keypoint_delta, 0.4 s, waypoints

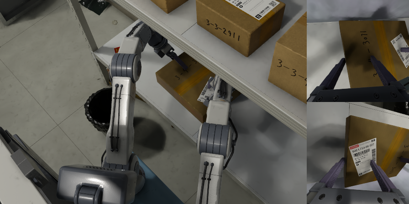R 86 1215 791, -6 93 38, -65 -32 69, 80. L -62 1213 968, 45 89 -5, 51 -30 -80, 80. Camera 1341, -12 84 54, 99 14 0

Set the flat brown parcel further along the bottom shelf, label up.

R558499418498499505499496504 L560501412501497495503500495
